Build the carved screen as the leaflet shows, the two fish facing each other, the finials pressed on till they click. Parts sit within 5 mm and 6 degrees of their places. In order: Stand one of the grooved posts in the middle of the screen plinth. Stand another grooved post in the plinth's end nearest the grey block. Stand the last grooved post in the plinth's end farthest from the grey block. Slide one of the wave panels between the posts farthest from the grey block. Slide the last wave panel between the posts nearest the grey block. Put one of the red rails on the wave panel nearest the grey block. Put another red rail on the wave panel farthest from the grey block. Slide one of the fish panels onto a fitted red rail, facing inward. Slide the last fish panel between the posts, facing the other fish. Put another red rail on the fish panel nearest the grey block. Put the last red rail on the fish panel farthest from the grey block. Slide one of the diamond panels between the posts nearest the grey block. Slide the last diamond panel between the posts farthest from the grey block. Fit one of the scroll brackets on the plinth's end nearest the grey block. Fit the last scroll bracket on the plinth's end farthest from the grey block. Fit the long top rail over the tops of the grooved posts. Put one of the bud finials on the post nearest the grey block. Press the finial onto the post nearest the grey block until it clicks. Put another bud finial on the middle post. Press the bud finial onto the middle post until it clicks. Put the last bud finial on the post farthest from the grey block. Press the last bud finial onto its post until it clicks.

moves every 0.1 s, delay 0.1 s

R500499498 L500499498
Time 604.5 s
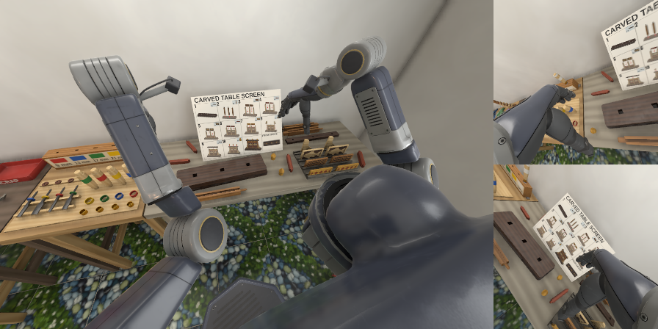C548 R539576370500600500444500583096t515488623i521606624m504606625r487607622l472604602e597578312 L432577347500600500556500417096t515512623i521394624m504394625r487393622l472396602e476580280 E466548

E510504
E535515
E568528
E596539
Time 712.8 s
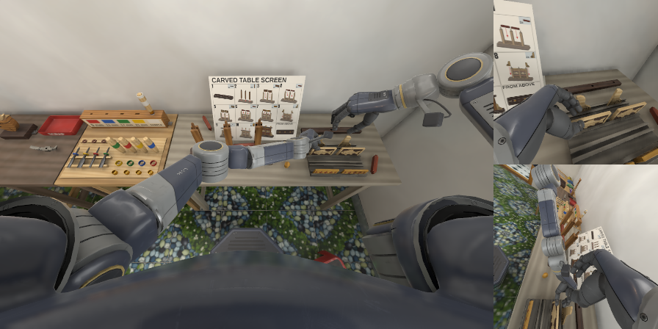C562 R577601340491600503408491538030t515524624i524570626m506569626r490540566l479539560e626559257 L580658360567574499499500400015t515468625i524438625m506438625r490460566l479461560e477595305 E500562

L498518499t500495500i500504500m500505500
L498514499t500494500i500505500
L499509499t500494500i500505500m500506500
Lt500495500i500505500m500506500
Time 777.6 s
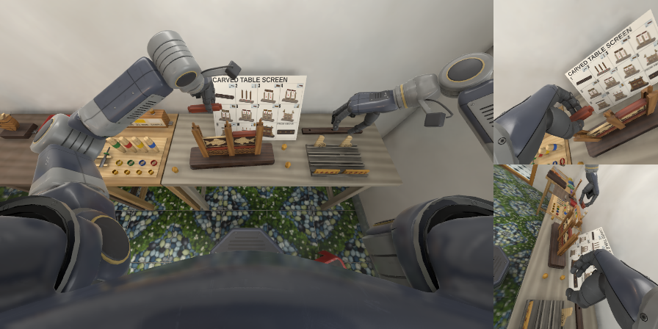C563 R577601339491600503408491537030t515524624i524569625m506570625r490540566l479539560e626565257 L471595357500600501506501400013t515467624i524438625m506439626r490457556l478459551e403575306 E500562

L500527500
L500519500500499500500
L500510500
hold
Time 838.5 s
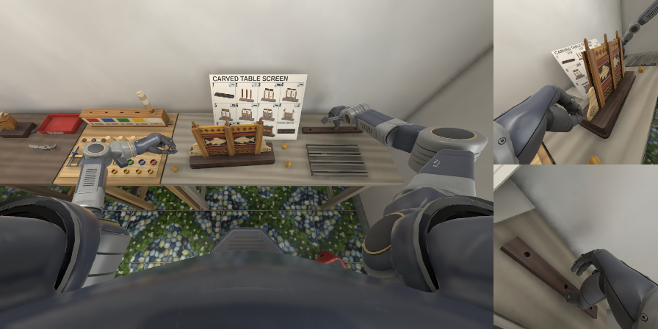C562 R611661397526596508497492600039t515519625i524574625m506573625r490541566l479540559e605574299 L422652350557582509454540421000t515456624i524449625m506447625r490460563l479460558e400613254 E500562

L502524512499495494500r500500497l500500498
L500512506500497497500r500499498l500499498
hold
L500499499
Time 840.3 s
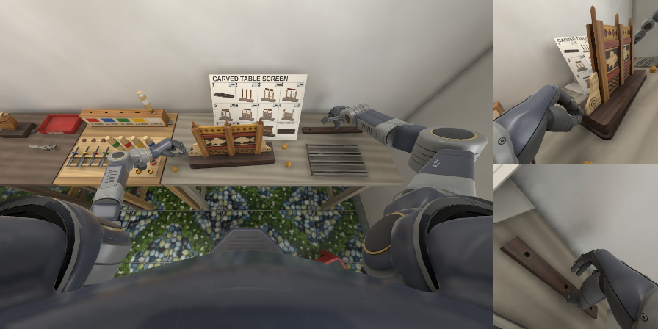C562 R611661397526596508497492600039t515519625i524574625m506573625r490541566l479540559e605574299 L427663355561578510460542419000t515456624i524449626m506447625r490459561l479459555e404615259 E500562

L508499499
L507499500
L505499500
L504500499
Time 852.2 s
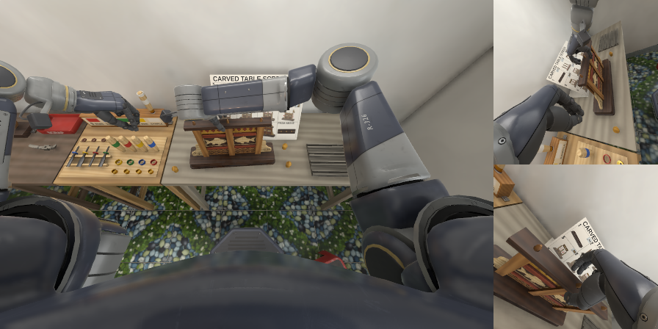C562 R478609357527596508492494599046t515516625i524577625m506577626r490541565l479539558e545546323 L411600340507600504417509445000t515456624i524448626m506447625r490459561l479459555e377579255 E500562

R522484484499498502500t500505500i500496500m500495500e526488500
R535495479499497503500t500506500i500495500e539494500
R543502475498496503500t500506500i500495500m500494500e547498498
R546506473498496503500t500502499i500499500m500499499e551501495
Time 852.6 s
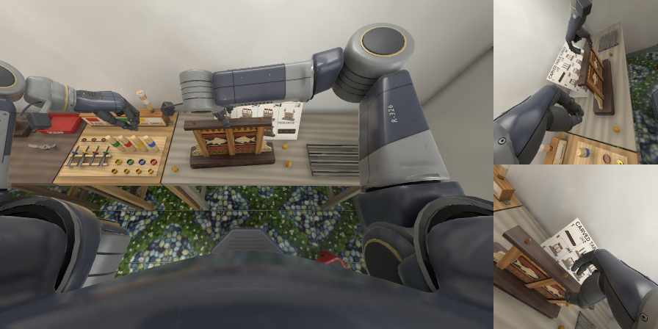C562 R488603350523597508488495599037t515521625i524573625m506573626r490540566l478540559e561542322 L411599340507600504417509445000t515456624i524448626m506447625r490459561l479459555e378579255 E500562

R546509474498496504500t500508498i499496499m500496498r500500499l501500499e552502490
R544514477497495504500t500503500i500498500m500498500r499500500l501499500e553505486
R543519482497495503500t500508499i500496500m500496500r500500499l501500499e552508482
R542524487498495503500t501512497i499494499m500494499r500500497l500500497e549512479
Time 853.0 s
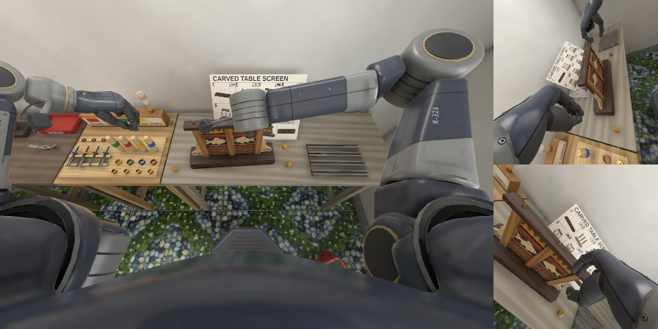C562 R507608340517598506481497598028t515527624i524570625m506569625r490540565l479539559e584544317 L411599340507600504417509445000t515456624i524448626m506447625r490459561l479459555e377580255 E500562

R540528492498495504500t500496500i500501500m500501500r500500501l500500501e550515474
R537533497498496504500e546518472
R535538501498496504500t499491502i501503501r500500502l500500502e540520470
R533541505498495504500e534518470
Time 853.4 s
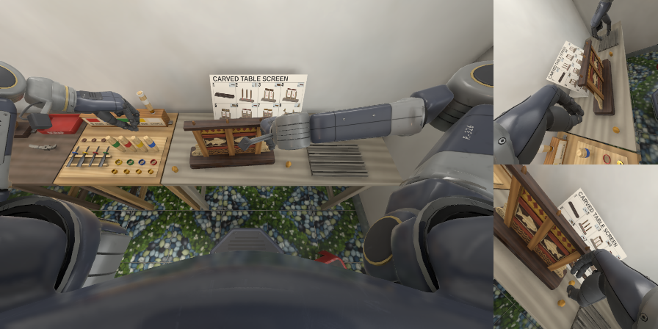C562 R522619337512599505476498597026t516527624i523569625m506568625r490540566l479539559e599549308 L410599340507600504417509445000t515456624i524448626m506447625r490459561l479459555e377579255 E500562

R533544508498495503500e529519471 Le500498501
R532545509498495503500e524518473
R532546509499495504500e518519475 L501500499
R532545510499496504500e514516479
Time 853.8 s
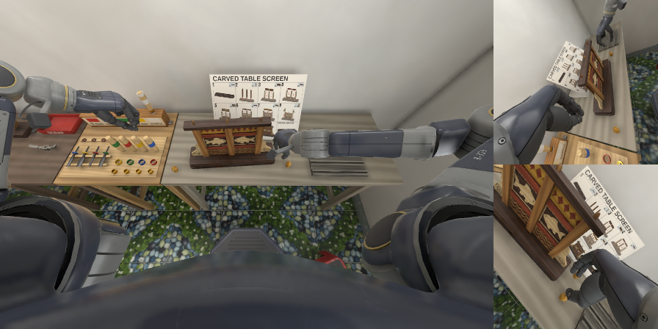C562 R536638340507600502468500595031t515524624i524570626m506569625r490540566l479539559e612557295 L410599340507600504417509445000t515456624i524448626m506447625r490459561l479459555e377579255 E500562

R530543509498496504500
R524535507499496504500
R518525505500497503500
R510513502
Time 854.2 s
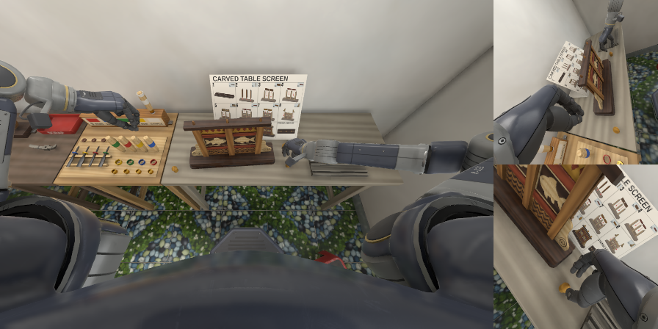C562 R549658345500600500462500592030t515524624i524570626m506569625r490540566l479539559e617565287 L410599340507600504417509445000t515456624i524448626m506447625r490459561l479459555e377579255 E500562

R503503500500500500500
hold
hold
hold
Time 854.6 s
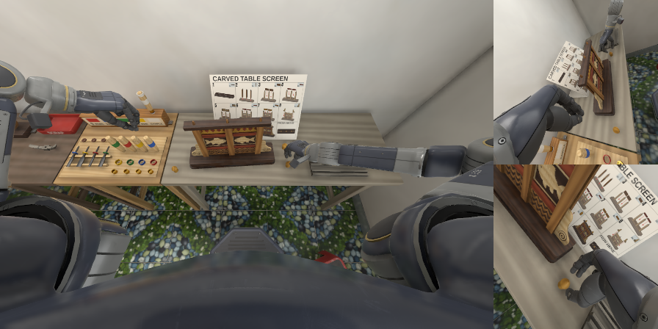C562 R551660345500600500461500592030t515524624i524570626m506569625r490540566l479539559e617565287 L411599340507600504417509445000t515456624i524448626m506447625r490459561l479459555e377579255 E500562

R500499500
R499499500
hold
hold
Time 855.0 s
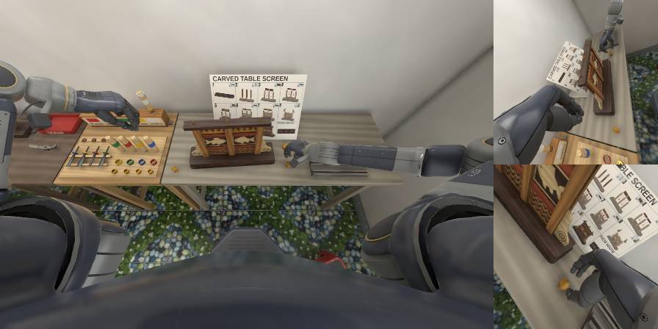C562 R550660345500600500461500592030t515524624i524570626m506569625r490540566l479539559e617565287 L411599340507600504417509445000t515456624i524448626m506447625r490459561l479459555e377579255 E500562

hold
R500500499e501503498
Re503516489
Re505526481
Re504531477
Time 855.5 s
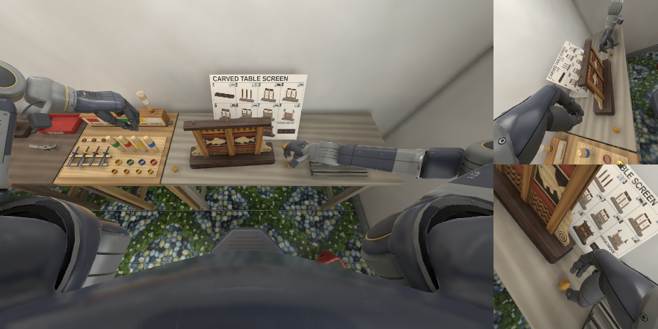C562 R550660345500600500461500592030t515524624i524570626m506569625r490540566l479539559e618572282 L411600340507600504417509445000t515456624i524448626m506447625r490459561l479459555e377579255 E500562

Re501533476
Re497534476
R500499500e494536475
Re490538474
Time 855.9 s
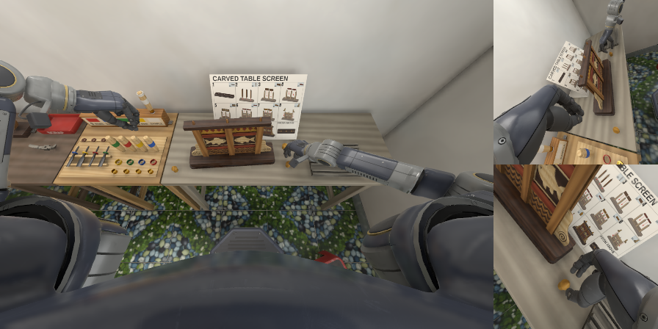C562 R550660345500600500461500592030t515524624i524570626m506569625r490540566l479539559e617586271 L411599340507600504417509445000t515456624i524448626m506447625r490459561l479459555e377579255 E500562

Re486538475
Re482537476
Re480534478
Re486521487
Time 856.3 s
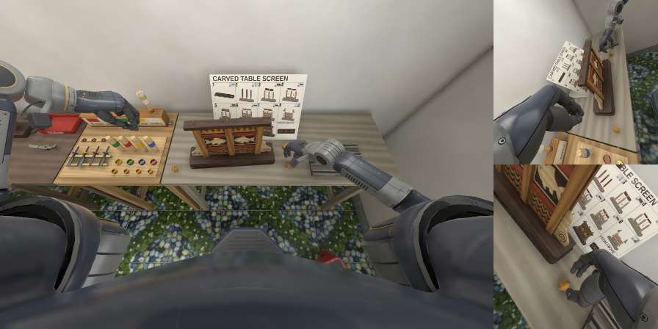C562 R550660345500600500461500592030t515524624i524570626m506569625r490540566l479539559e612599263 L411599340507600504417509445000t515456624i524448626m506447625r490459561l479459555e377579255 E500562

hold
hold
R501510499
R501521498
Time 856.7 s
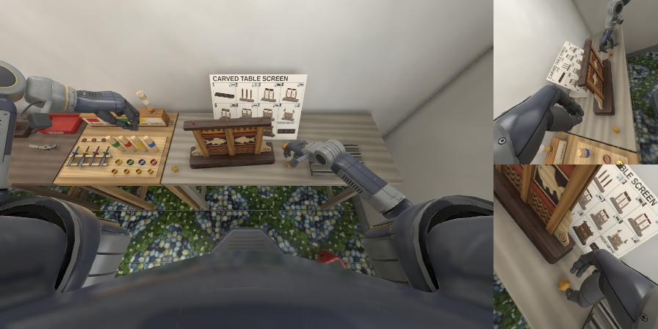C562 R550660345500600500461500592030t515524624i524570626m506569625r490540566l479539559e609604260 L411599340507600504417509445000t515456624i524448626m506447625r490459561l479459555e377579255 E500562

R501523498
R501519499t500505500i500495500m500497501
R501515499t500506500i500494500m500496501
R500510499i500494500m500495500
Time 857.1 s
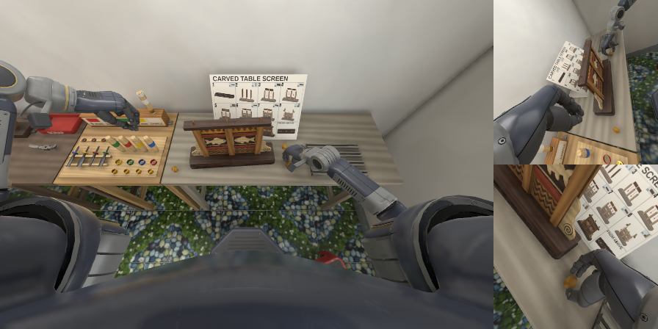C562 R550670345500600500461500592026t515527624i524567626m506568626r490540566l479539559e606607258 L411599340507600504417509445000t515456624i524448626m506447625r490459561l479459555e377579255 E500562

R500505499t500505500i500494500m500494500
Rt500504500i500494500m500494500
Rt500504500i500494500m500495500
Rt500503499i499498499m500499499
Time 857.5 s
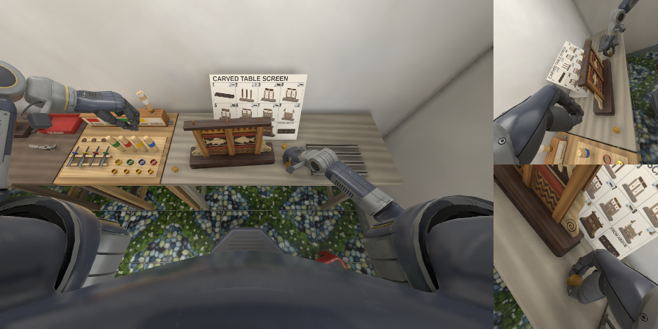C562 R550672345500600500461500592016t515531625i524561626m506562626r490540566l479539559e605608258 L411599340507600504417509445000t515456624i524448626m506447625r490459561l479459555e377579255 E500562

Rt501509497i499496498m500497498r500500498l500500499
Rt501514495i498494497m500495497r500500497l501500497
Rt501515495i498493497m500493497r500500497
Ri498492497r500500497l501501497
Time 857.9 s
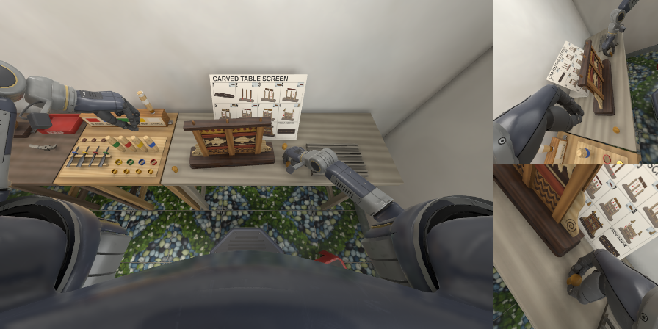C562 R550672345500600500461500592013t515532624i524560625m506561625r490540564l479539558e605608258 L411599340507600504417509445000t515456624i524448626m506447625r490459561l479459555e377579255 E500562

R500493499t502513496r500500497
R500482499i499492498r500500497l500500498
R500469500500499500500r500500497l500500498
R498460500
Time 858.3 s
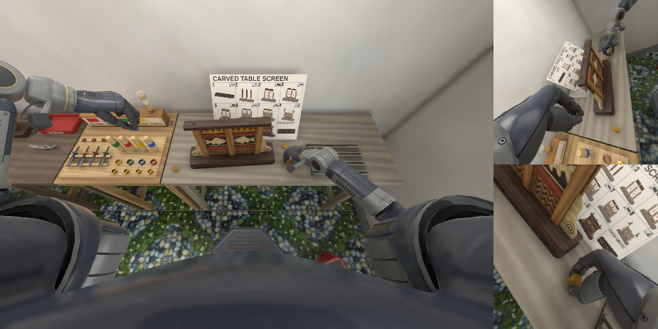C562 R550667345500600500461500592013t515533624i524560625m506561625r490540560l479540554e607606259 L411599340507600504417509445000t515456624i524448626m506447625r490459561l479459555e377579255 E500562

R496454501500498500500r500501497l500501498e512483513
R495451501500497500500e513480516
R495449501500497500500e511480518
R494448501500497500500r499501499l500501499e510479519
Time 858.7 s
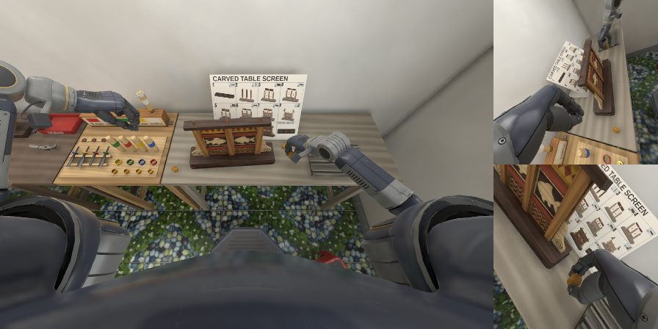C562 R548647346500600500458500591013t515533624i524560626m506561625r490541557l478541552e612598265 L411599340507600504417509445000t515456624i524448626m506447625r490459561l479459555e377579255 E500562

R495448501500497500500e509477521
R495449501500497500500e508476521
R494450502r500502499e507475522
R493450502500498500500e504474524
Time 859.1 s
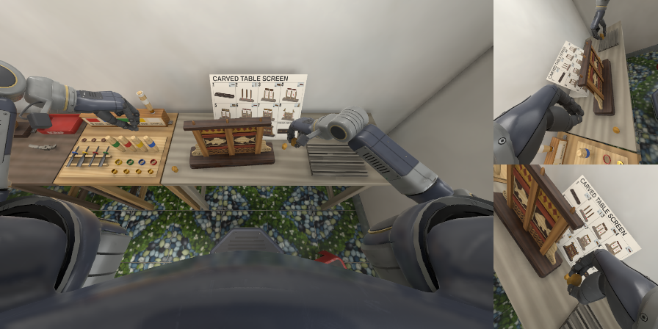C562 R546624347501600500454500589013t515533624i524560626m506561625r490542556l478542551e616587274 L411599340507600504417509445000t515456624i524448626m506447625r490459561l479459555e377579255 E500562

R490454503500497500500e501474525
R486459505500497501500e497477526
R481466507500497501500e492478529
R477473509500497500500
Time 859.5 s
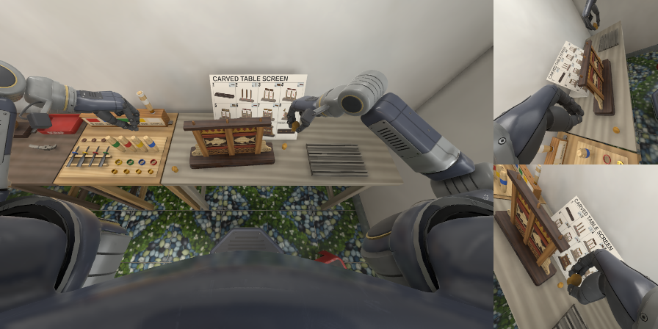C562 R542607349500600500451500587013t515533624i524560626m506561625r490543556l478542551e616579282 L411599340507600504417509445000t515456624i524448626m506447625r490459561l479459555e377579255 E500562

R473480510500498500500
R469488511500498500500
R465496513500497500500
R461505515500497500500e473495530
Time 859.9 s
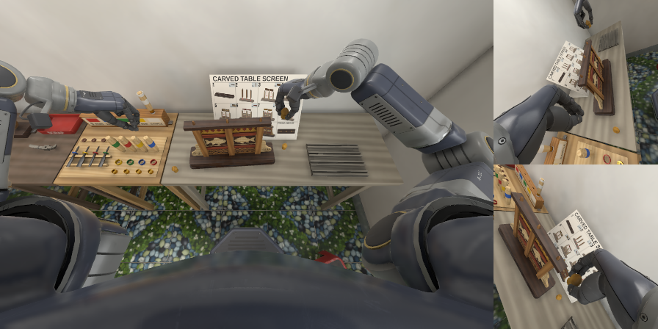C562 R530598353500600500448500585013t515533624i524560626m506561625r490543556l478542551e609572296 L411600340507600504417508445000t515456624i524448626m506447625r490459561l479459555e377579255 E500562

R464512513501498500500e475499524
R475516509501498500500e483505514
R487514504
R496507500
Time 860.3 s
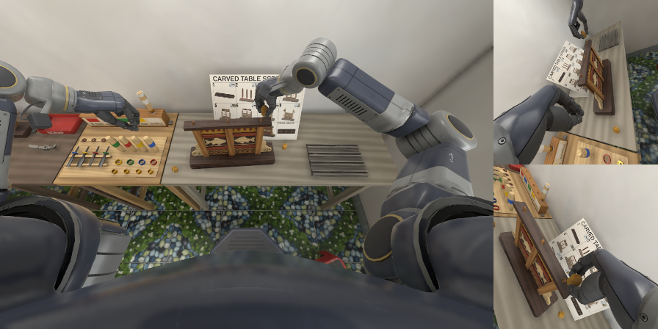C562 R515602359501600500445500583013t515533624i524560626m506561625r490543556l478542551e599571306 L411600340507600504417509445000t515456624i524448626m506447625r490459561l479459555e377579255 E500562

hold
hold
hold
hold
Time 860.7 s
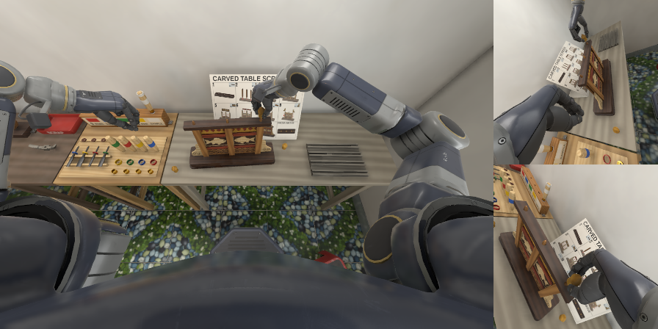C562 R513604359500600500444500583013t515533624i524560626m506561625r490543556l478542551e598572306 L411599340507600504417509445000t515456624i524448626m506447625r490459561l479459555e377579255 E500562

hold
R502499499
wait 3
R501501499500500501500
R501503499501500502500
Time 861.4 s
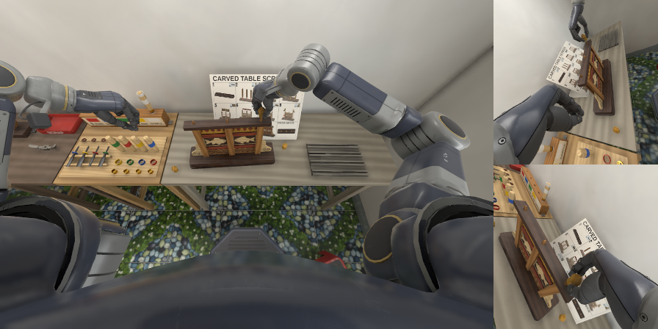C562 R514604359500600500444500583013t515533624i524560626m506561625r490543556l478542551e598573306 L411599340507600504417509445000t515456624i524448626m506447625r490459561l479459555e377579255 E500562

R501504498501500503500
R501504498501500502500
R501505499501500501500
R501506499
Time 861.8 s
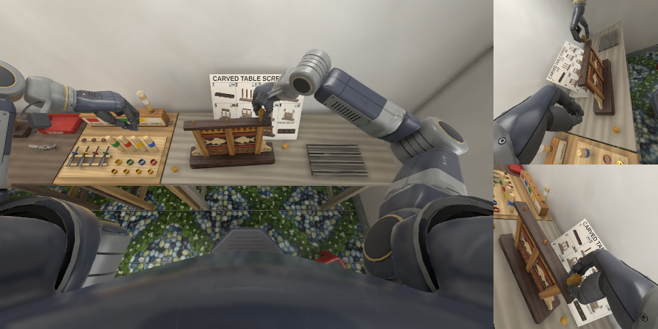C562 R514606359497600502444497583013t515533624i524560626m506561625r490543556l478542551e599575304 L411599340507600504417509445000t515456624i524448626m506447625r490459561l479459555e377579255 E500562

R501507499
R501508499
R501507499
R501505499
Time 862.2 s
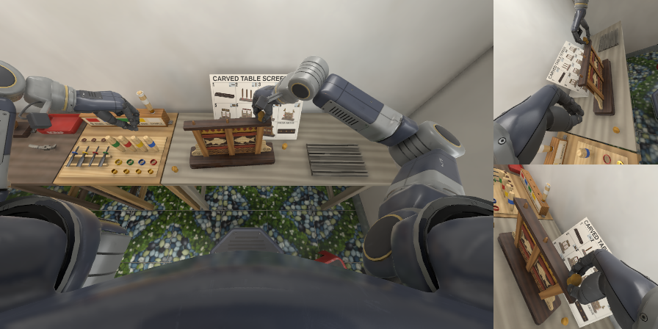C562 R514609360497600502444497583013t515533624i524560626m506561625r490543556l478542551e599577304 L411599340507600504417509445000t515456624i524448626m506447625r490459561l479459555e377579255 E500562

hold
R501502498
hold
R501501499
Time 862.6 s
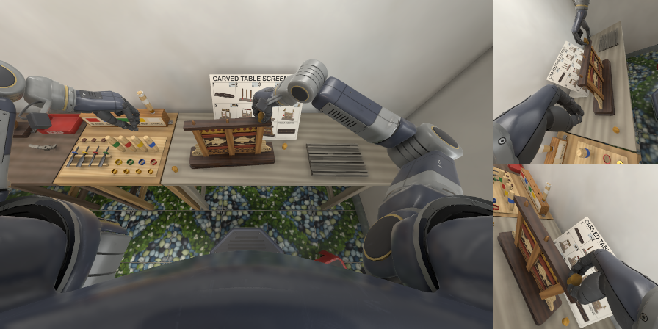C562 R514610360497600502444497583013t515533624i524560626m506561625r490543556l478542551e599578303 L411599340507600504417509445000t515456624i524448626m506447625r490459561l479459555e377579255 E500562

Rt502510498i499493498m500495499
Rt501503499i499498499m500498499
Rt500499500i500501500m500501500
Rt500498500i500502500m500502500
Rt500497500i500503500m500504500
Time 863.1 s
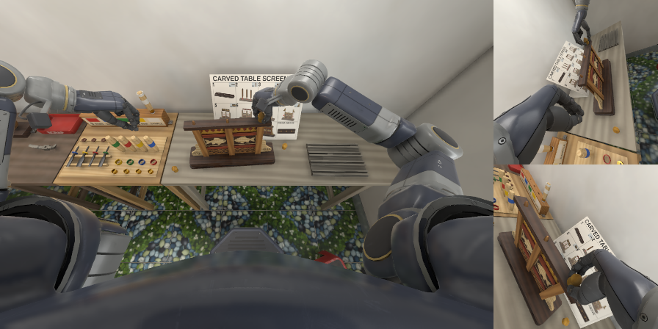C562 R514610360497600502444497583016t515531624i524561626m506562625r490543556l478542551e599578303 L411599340507600504417509445000t515456624i524448626m506447625r490459561l479459555e377579255 E500562

Rt500496500i500504500m500504500
Rt500494500i500508500m500505500r500498504l501498502
Rt500493500i500506500r500499503l500499503
Rt500496500r500498506l500498506
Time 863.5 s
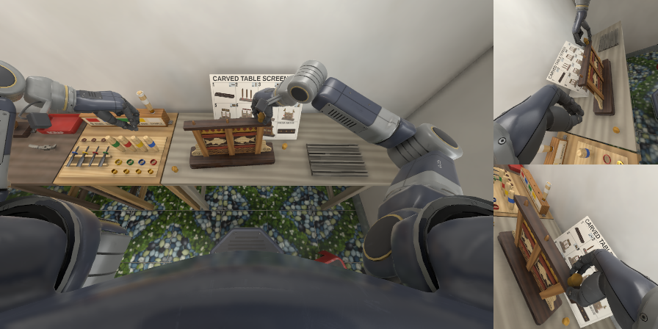C562 R514610359497600502444497583029t515525624i524569626m506568625r490542559l478540553e599578303 L411599340507600504417509445000t515456624i524448626m506447625r490459561l479459555e377579255 E500562

Rt500500501i499500500r500500504
Rt500502500r500500504l500500503
R501493499r500500502l501500502
R501488499r500500502
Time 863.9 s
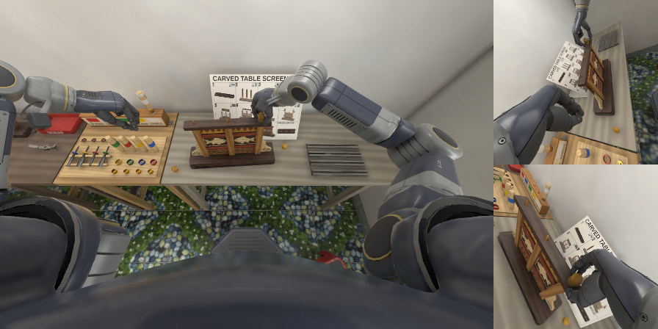C562 R514610359497600502444497583029t515525624i524569626m506568625r490541563l478540558e599578303 L411599340507600504417509445000t515456624i524448626m506447625r490459561l479459555e377579255 E500562

R501488499r500500502
R501491499l500500501e501493502
R501494499r500499501
Rr500499501
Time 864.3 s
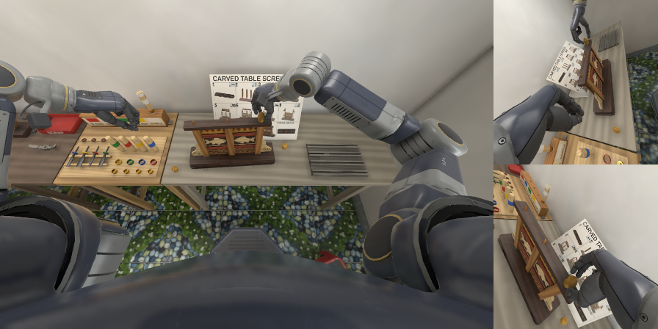C562 R514606360497600502444497583028t515525624i523569626m506568625r490541566l478539559e599575304 L411599340507600504417509445000t515456624i524448626m506447625r490459561l479459555e377579255 E500562

hold
Rt500503500i500495500m500496500
Rt500504500i500494500m500495500
Rt500504500i500494500m500495500
Rt500504500i500494500m500495500
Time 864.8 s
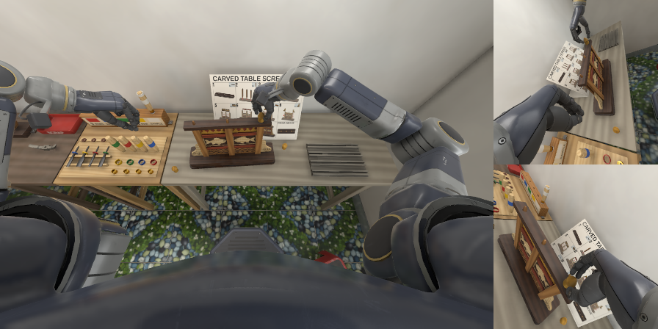C562 R514605360497600502444497583021t515528624i523564626m506564625r490540566l478539560e599575304 L411599340507600504417509445000t515456624i524448626m506447625r490459561l479459555e377579255 E500562

Rt500503500i500494500m500495500
Rt500499500i500499499m500495500
Rt500506498i499495498m500497498
Rt502520494i498490496m500493496r500500497l501500498
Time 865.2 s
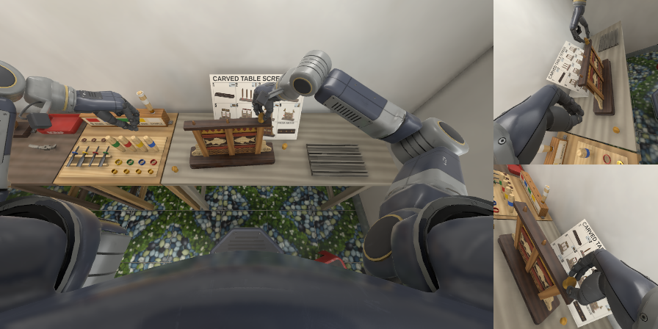C562 R514605360497600502444497583017t515528625i524561626m506560626r490540566l478539560e599575304 L411599340507600504417509445000t515456624i524448626m506447625r490459561l479459555e377579255 E500562

Rt503526491i498488496m500491495
Rt503524492r500500497l501500497
R501501498i498488496m499488495r500500497
R501504498t502522492i498487496m499488494r500500497l501500498
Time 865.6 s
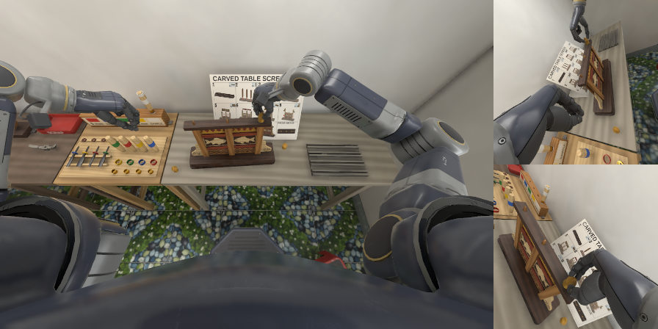C562 R514605360497600502444497583014t515532624i524560625m507561625r490540563l479539557e599575304 L411599340507600504417509445000t515456624i524448626m506447625r490459561l479459555e377579255 E500562

R501507499t503523491i498486495m499487494r500500497l500500498
R501511499t504526489i497485494m499486493r500500497l500500498
R501513499t504529488i496484494m499484492l500500498
R502515499t504531487i496483493r500501497l500501498
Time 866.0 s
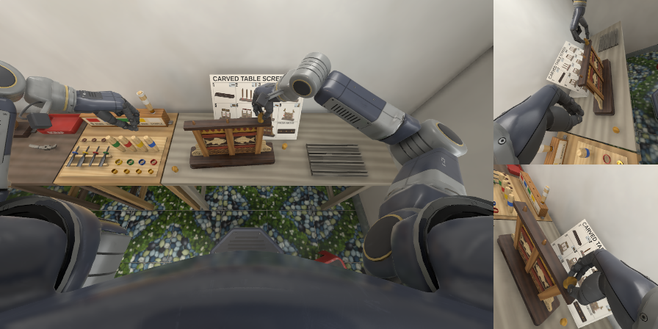C562 R514606360496600503445496583013t514532623i524559625m505561625r490540559l479539554e599576305 L411599340507600505417509445000t515456624i524448626m506447625r490459561l479459555e377579256 E500562

R502518499l500501498
hold
hold
Rr499501499l500501499
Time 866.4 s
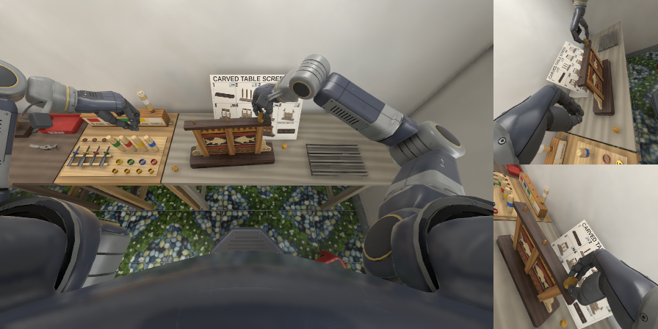C562 R513606361496600504445495583013t514532623i524560625m505561625r490541557l478541552e599577305 L411599341507600505417509445000t515456624i524448626m506447625r490459561l479459555e377579257 E500562

hold
hold
R502510499r500502499
R501504499t504523491i498487495m500488494r500501500
R501503500t501508498i499495499m500496498
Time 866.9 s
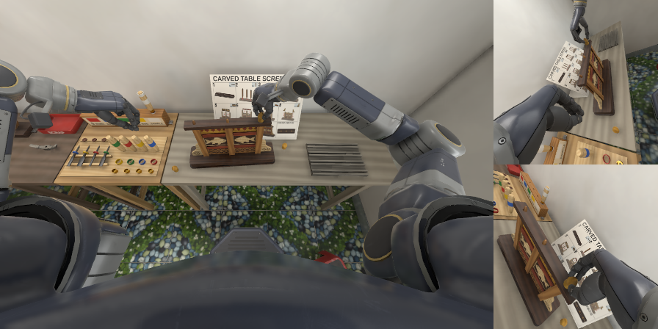C562 R513606360497600502445496583013t514532623i524559625m505561625r490543556l478541551e599576305 L411599340507600504417509445000t515456624i524448626m506447625r490459561l479459555e377579256 E500562

R501503499t500499500i500501500m500501500r500499500
Rt500498500i499502500m500502500r500499500
Rt500497500i500503500m500504500
Rt500497500i500504500m500504500
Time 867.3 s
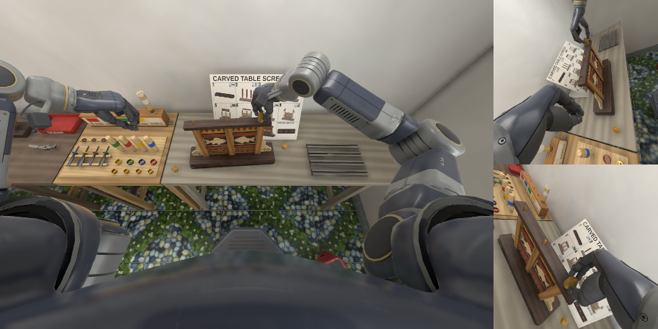C562 R513606360497600502444497583019t513529624i524562626m505563625r490541556l478541551e599576305 L411599340507600504417509445000t515456624i524448626m506447625r490459561l479459555e377579255 E500562

Rt501493500i500510499m501508500r500499504l500499504
Rt502493500l500499503
Rt501497501i500505500m501504500r500499506l501499506
Ri500500501l501499504
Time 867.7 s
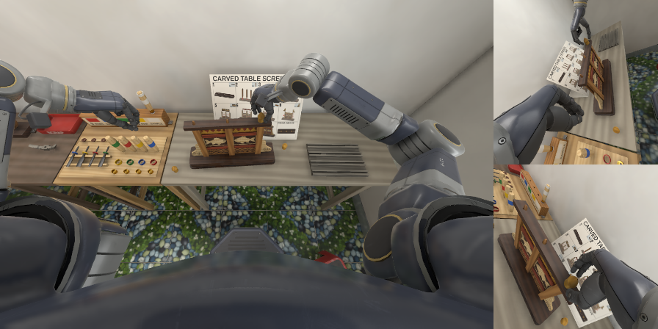C562 R513607360497600502444497583033t515522624i524571625m505570625r490540560l478540554e599576304 L411599340507600504417509445000t515456624i524448626m506447625r490459561l479459555e377579255 E500562

Rr500500504l501499504
R501499499r500500502l500500502
R501497499r500500502
R502485499l500500501e501489503
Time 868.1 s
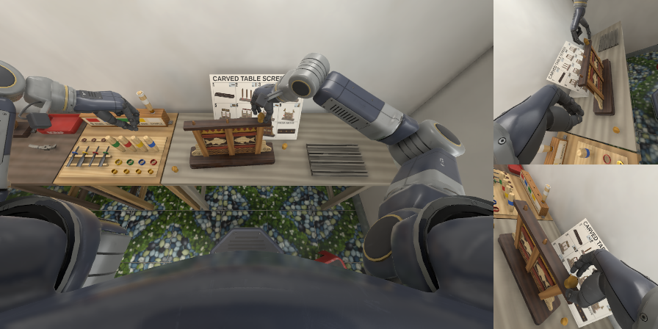C562 R513607360497600502444497583033t515523625i524570626m506571625r490540565l479539559e599576304 L411599340507600504417509445000t515456624i524448626m506447625r490459561l479459555e377579255 E500562

R504474500r500500501e502483504
R511476502
R518487504500501500500t500501500m501499500
R528504507500503500500
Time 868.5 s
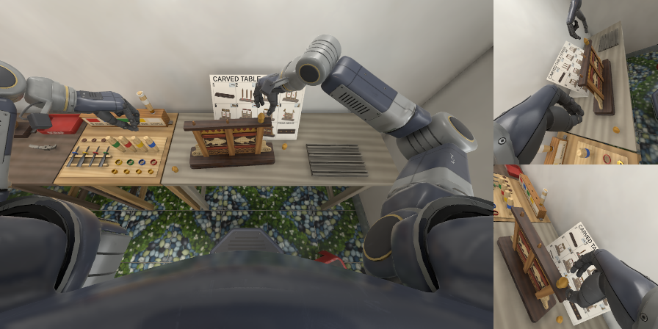C562 R517598361497600502445497583033t515523625i524570626m506571625r490540566l478539560e600571305 L411600340507600504417509445000t515456624i524448626m506447625r490459561l479459555e377579255 E500562

R534519510499504500500
R533532510499504500500e512519481
R529539508500503500500e510519481
R525542506500503499500
